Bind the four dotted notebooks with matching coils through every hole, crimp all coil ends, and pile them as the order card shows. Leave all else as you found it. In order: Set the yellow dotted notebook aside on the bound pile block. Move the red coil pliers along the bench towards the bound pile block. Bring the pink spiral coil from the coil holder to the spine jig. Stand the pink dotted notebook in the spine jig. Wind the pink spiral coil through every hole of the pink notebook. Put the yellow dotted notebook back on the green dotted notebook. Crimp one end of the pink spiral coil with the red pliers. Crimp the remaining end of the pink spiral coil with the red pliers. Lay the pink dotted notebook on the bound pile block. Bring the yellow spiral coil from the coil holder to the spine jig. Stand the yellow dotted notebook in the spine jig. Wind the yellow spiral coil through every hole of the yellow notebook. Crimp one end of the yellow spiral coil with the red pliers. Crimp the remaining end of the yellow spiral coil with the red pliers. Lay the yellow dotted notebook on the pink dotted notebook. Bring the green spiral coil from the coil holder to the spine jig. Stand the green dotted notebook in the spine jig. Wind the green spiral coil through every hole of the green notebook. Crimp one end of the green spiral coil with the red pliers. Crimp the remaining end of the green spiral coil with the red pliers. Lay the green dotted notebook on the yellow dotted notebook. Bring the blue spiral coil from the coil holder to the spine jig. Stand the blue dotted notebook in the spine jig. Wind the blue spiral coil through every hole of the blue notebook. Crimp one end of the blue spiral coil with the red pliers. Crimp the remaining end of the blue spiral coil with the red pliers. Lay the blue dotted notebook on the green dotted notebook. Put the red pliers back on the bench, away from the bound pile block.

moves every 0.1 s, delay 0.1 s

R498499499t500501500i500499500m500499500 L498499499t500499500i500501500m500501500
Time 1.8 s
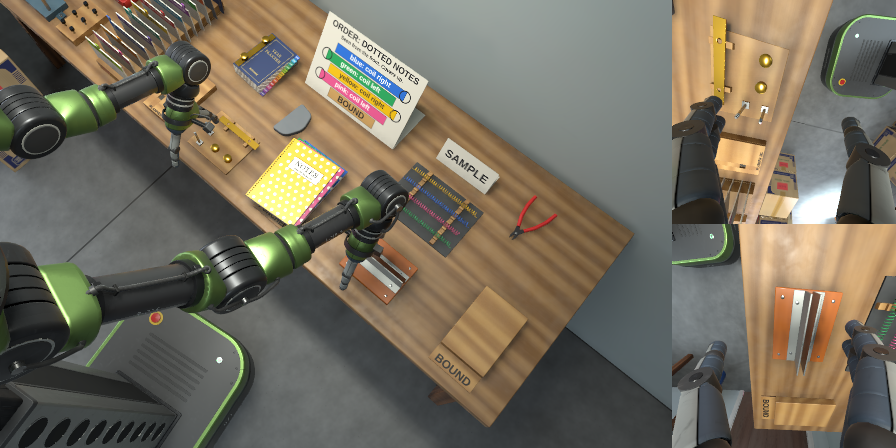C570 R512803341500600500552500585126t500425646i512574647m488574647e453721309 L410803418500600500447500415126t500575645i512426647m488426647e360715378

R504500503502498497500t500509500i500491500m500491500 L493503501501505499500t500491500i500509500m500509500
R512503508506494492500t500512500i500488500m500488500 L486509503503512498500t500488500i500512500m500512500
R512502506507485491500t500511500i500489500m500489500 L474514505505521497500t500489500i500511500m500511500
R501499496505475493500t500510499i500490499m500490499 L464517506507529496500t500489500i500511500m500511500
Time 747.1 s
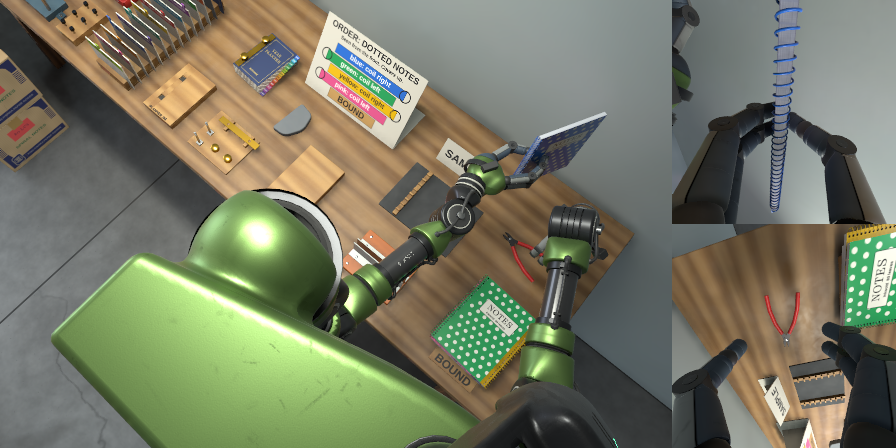C570 R619793347500600500423500437083t500449645i512549647m488550647e579730254 L602759382594500533467503594002t500508645i512489646m488490647e490740292

hold
hold
hold
R501502498 L501501498
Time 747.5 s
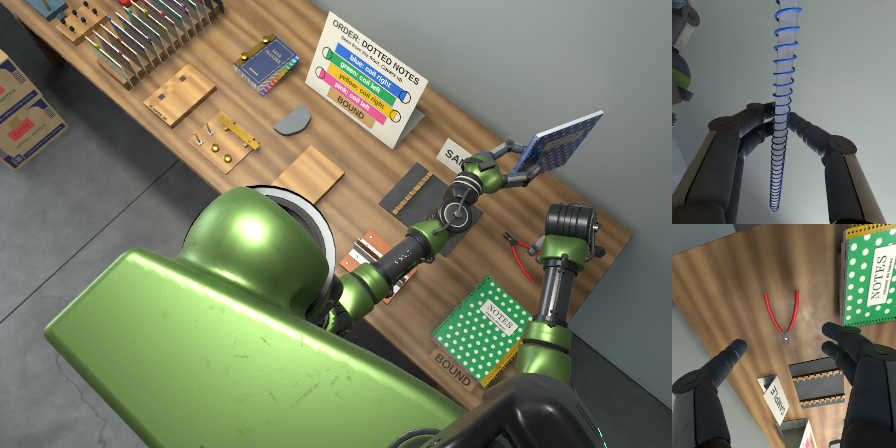C570 R618793348500600499423500437083t500449645i512549647m488550647e578730254 L601759382594500533467504594002t500508645i512489646m488490647e490740293

R500508499e501508502 L500508498e501509501
R499517499e501517501 L499517499e501518501
R499526499e501525501 L499526499e501525501
R499531499e501526502 L499530500e502527502
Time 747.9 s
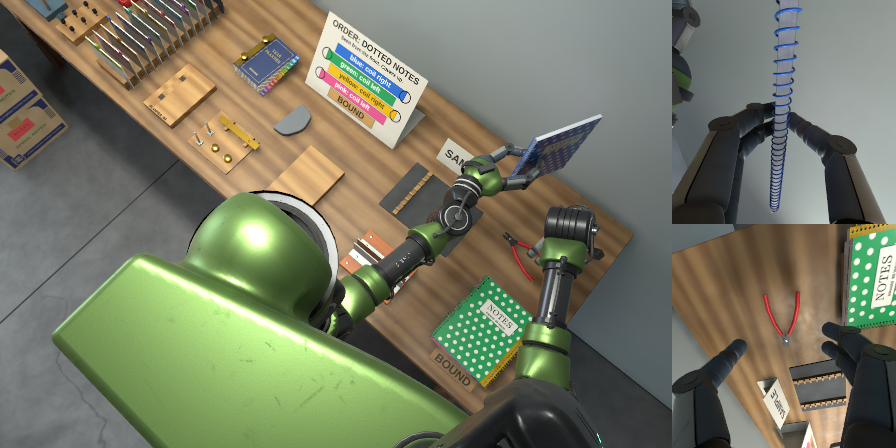C570 R619798348500600500423500437083t500449645i512549647m488550647e579735254 L602764382594500533467504594002t500508645i512489646m488490647e490745293

R500531499e501526502 L500531499e502527502
R500528499e501526502 L500528499e502527501
R500526499e501526501 L500526498e501527501
R499525499e501526501 L499524499e501527501
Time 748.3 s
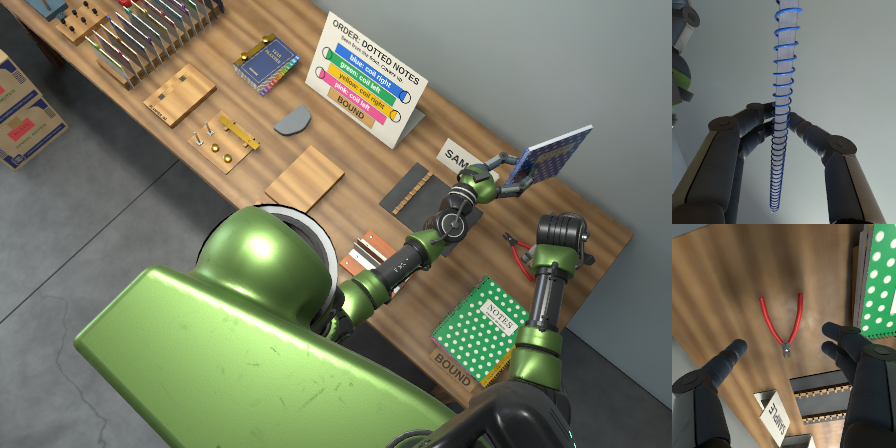C570 R619808348500600499423500437083t500449645i512549647m488550647e579744255 L602774382594500533467504594002t500508645i512489646m488490647e490754293

R499526499e501526501 L499525499e501527501
R499525499e501527501 L499524499e501527501
R500520499e501527501 L500519499t500480490i500519490e500527500
R500511499 L500511499
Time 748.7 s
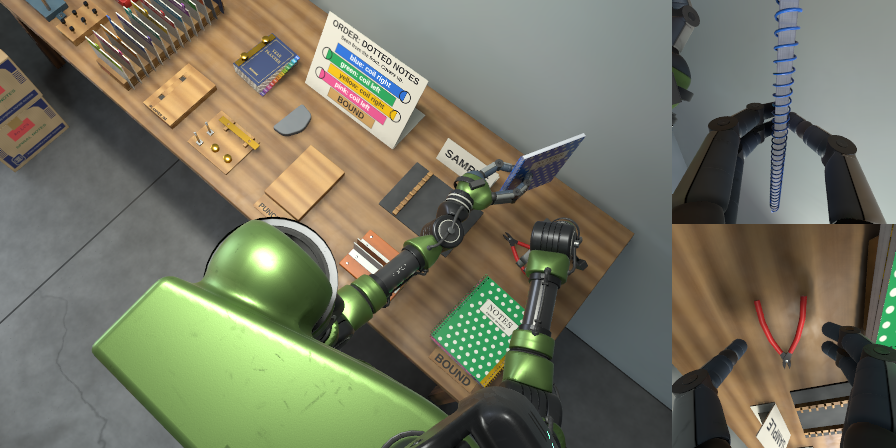C570 R619817348500600500423500437083t500449645i512549647m488550647e579753255 L602783382594500533467504594002t500508645i512489646m488490647e490763293

hold
hold
hold
hold
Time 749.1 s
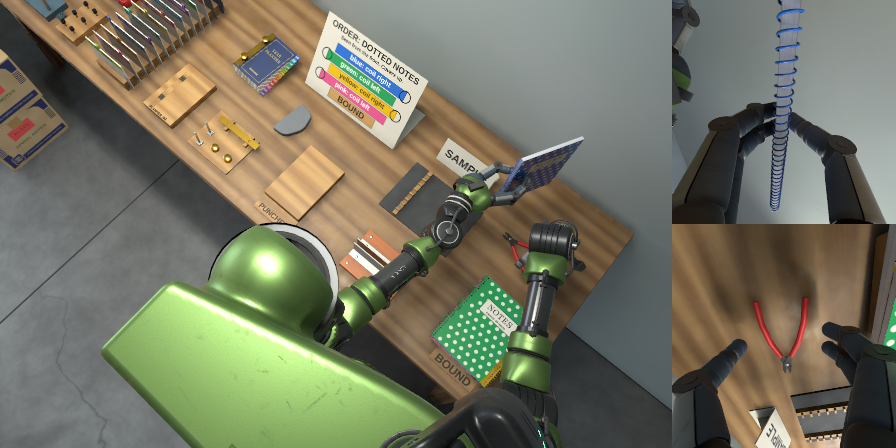C570 R619818348500600500423500437083t500449645i512549647m488550647e579755254 L602784382594500533467504594002t500509645i512489646m488490647e490765293

hold
R502509497500500501500 L507507493
R504517495 L514517487
R505522495 L523528480
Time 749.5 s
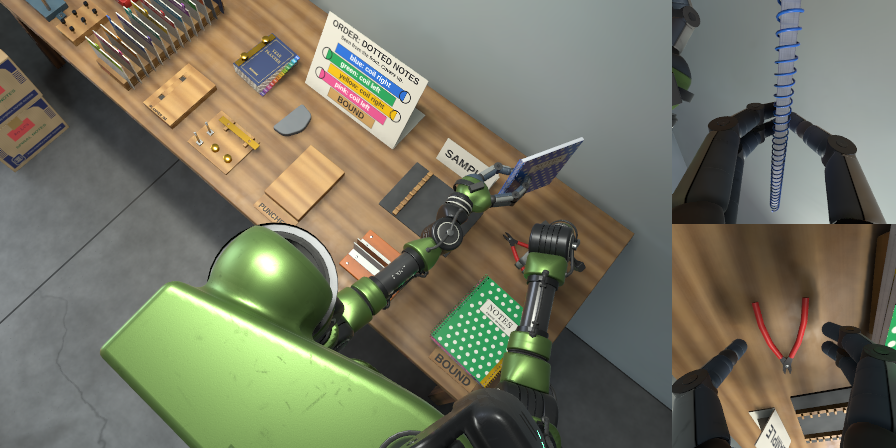C570 R619820347500600499423499437083t500449645i512549647m488550647e579755254 L603786381594500533467504594002t500509645i512489646m488490647e491765293

R504522496500500501500 L528533477500501500500
R503520497 L525531478
R501518498 L520526482
R500511499 L512521487
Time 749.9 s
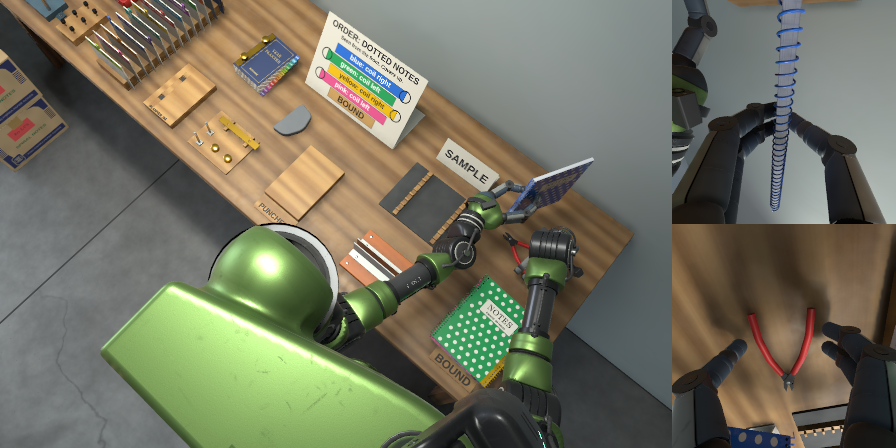C570 R620828346499600499423498437083t500449645i512549647m488550647e580755255 L612797374595500532468504595002t500509645i512489646m488490647e497764296

R499505499 L508517490
R499501499500500500500 L503511494
L502505497
hold
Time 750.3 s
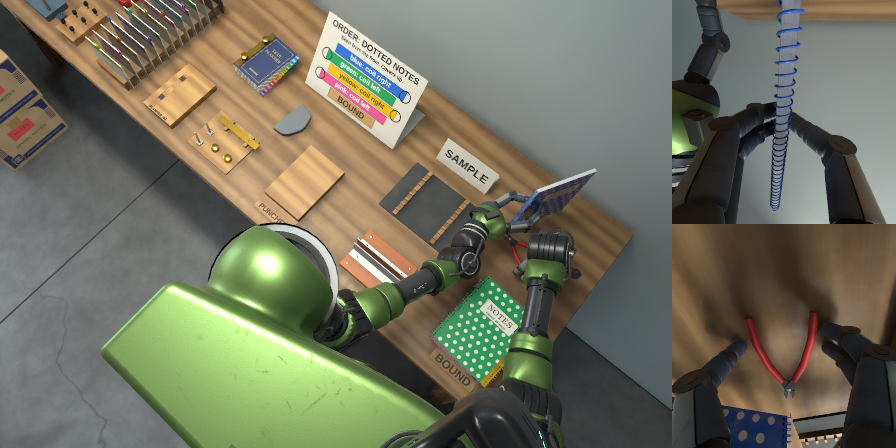C570 R620829346498600499423498437083t500449645i512549647m488550647e580754256 L614802372595500532468504595002t500509645i512489646m488490647e500763297

hold
L499499499
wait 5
R500500499
R500501499
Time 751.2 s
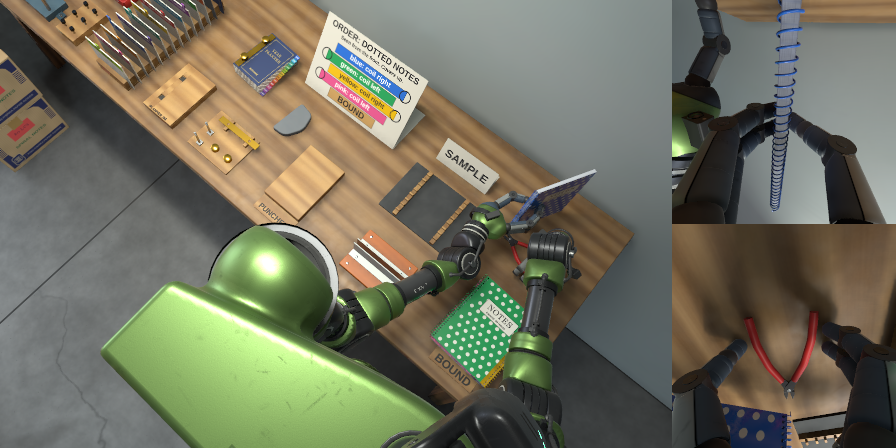C570 R620829346498600499423498437083t500449645i512549647m488550647e580754256 L614802372595500532468504595002t500509645i512489646m488490647e500763297

R500502499
hold
R499502499t500499500
R499499499
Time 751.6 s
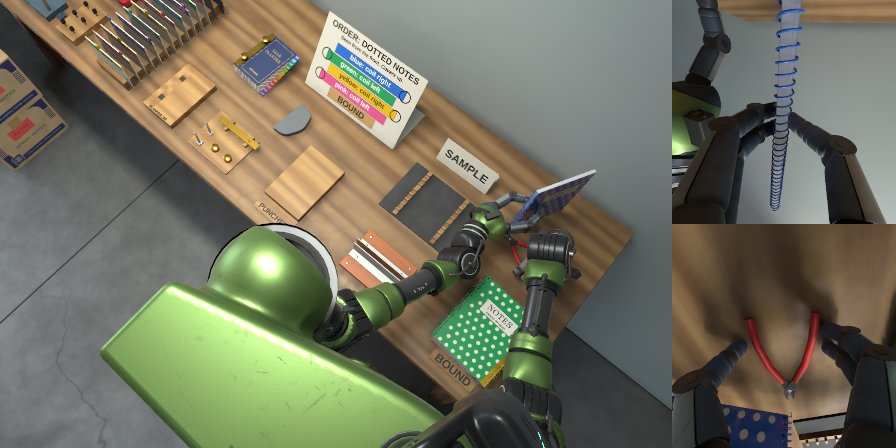C570 R621830346499600499423499437083t500450645i512549647m488550647e580754256 L614802372595500532468504595002t500509645i512489646m488490647e500763297

Lm500523488
Ri500501500
Rt500499500
hold
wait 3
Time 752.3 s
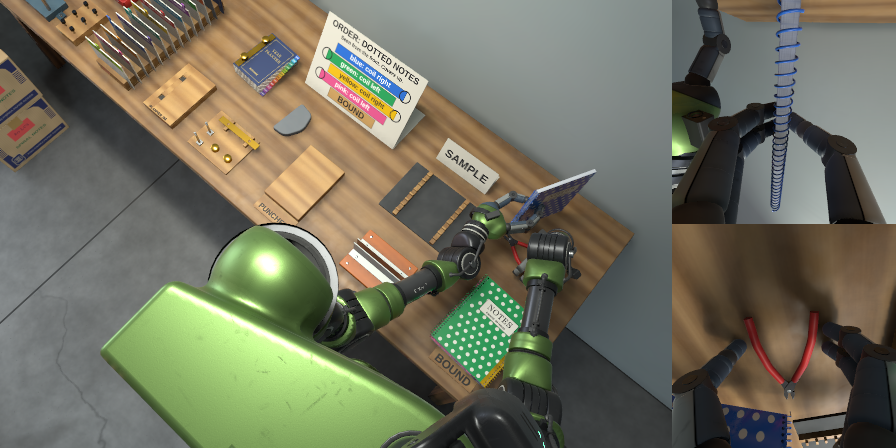C570 R620829346498600499423498437084t500449645i512550647m488550647e580754256 L614802372595500532468504595002t500509645i512489646m488490647e500763297

hold
L498498499501500498500
L496498499502500496500
L496498499502500495500
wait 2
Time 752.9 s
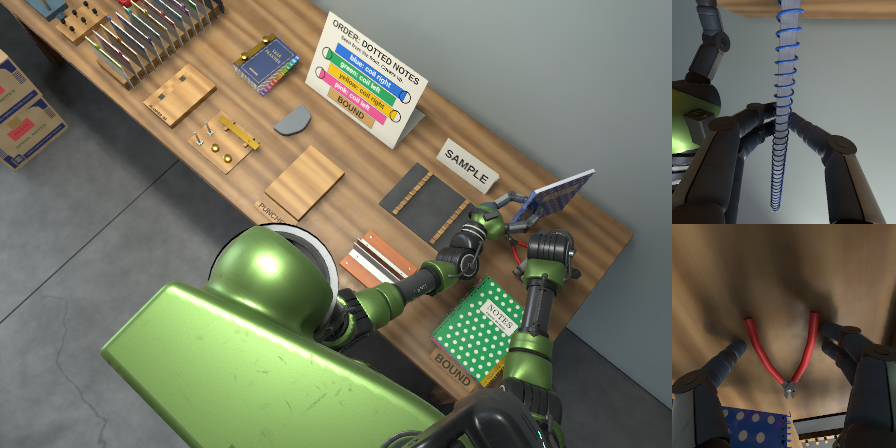C570 R620829346498600499423498437084t500449645i512550647m488550647e580754256 L613801372595496532468503595002t500509645i512489646m488490647e501763297

hold
hold
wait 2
L499502498
L498506497
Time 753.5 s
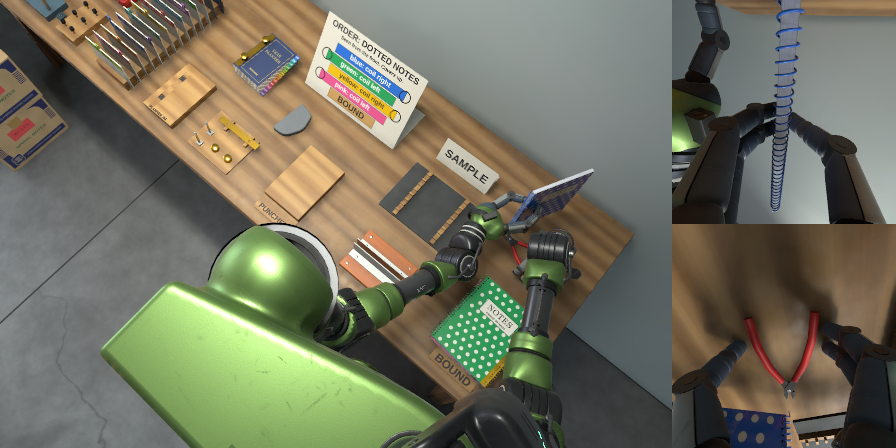C570 R620829346498600499423498437084t500449645i512550647m488550647e580754256 L613801372595496532468504595002t500509645i512489646m488490647e501763297

L498510497
L499511497
L499510498
L500510499
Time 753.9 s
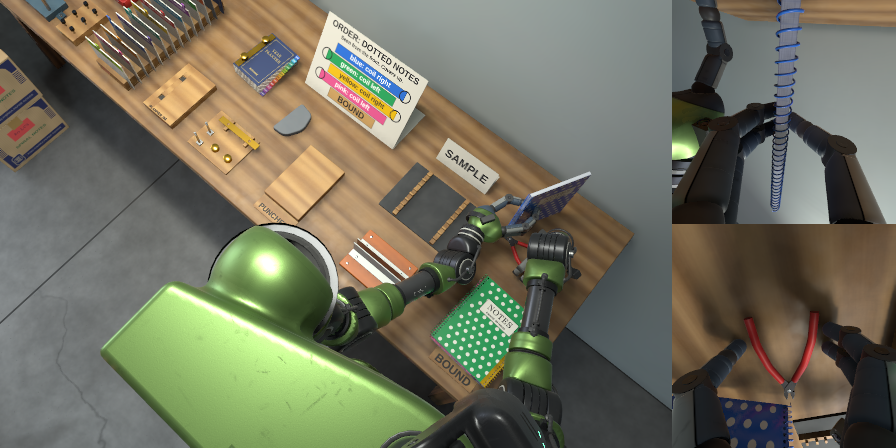C570 R620829346498600499423498437084t500449645i512550647m488550647e580754256 L613805371595496532468503595002t500509645i512489646m488490647e502763298

L499507499
Rt500500501
hold
hold
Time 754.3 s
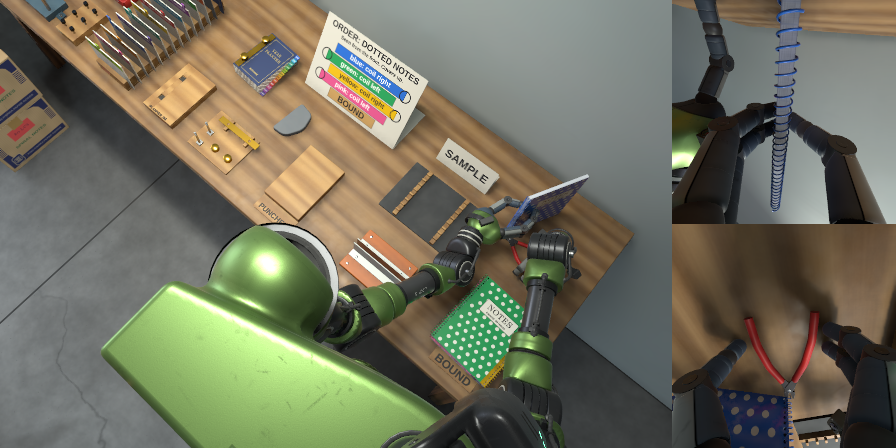C570 R620829346499600499423498437084t500449646i512550647m488550647e580754256 L613807371595495532468503595002t500509645i512489646m488490647e503762299

Rt500501500
hold
Rt500501499
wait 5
Rt500509500i500492500m500492500
Rt500513501i500489500m500489500
Rt500513501i500489500m500489500
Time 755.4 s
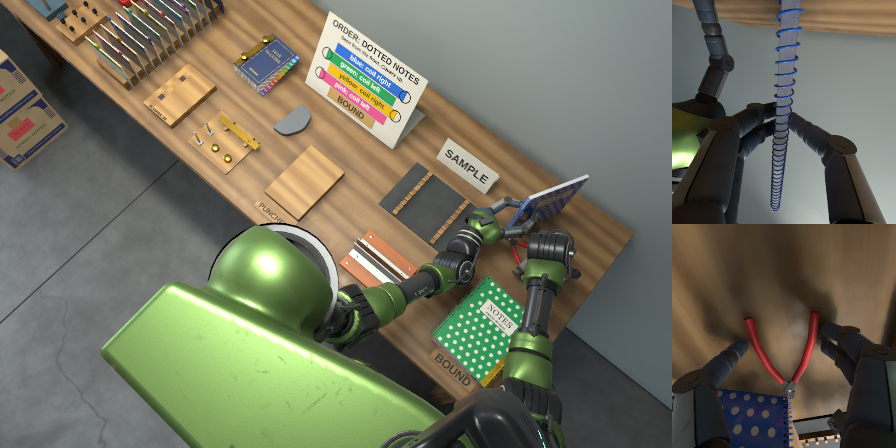C570 R620829346499600499423498437072t500455645i512544647m488545647e580754256 L613807371595496532468504595002t500509645i512489646m488490647e503762299

Rt500512500i500488500m500488500
Rt500498500i500502500m500488500
Rm500488500
hold
